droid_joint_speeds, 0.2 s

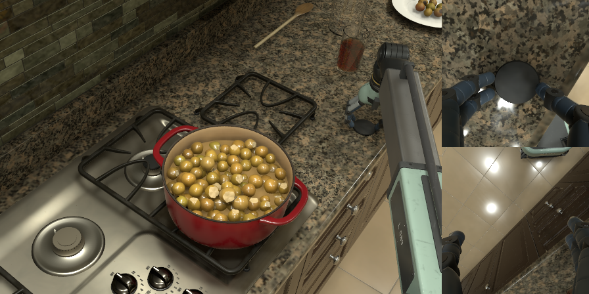R joints 14 109 152 0 -109 -104, 573 -304 225, 0 0 -100, 0 100 0, 126, tips 0 -75 146, 12 74 147, -12 74 147. L joints -15 89 274 -1 -80 81, 756 -18 21, 14 -3 -99, -40 -91 -3, 51, tips 0 34 145, 12 -34 147, -12 -34 147. Torso joints 685. Camera -240 567 981, 69 -14 -71, -14 -99 5

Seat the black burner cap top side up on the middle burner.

[0.00, 0.00, 0.000, 0.00, 0.00, 0.00, 0.00, 0.000, 0.000, 0.000, 0.000, 0.000, 0.000, 0.000, 0.000, 0.000, 0.01, 0.00, -0.004, 0.02, -0.17, -0.01, 0.59, 0.000, 0.000, 0.000, 0.000, 0.000, 0.000, 0.000, 0.000, 0.000, 0.000]
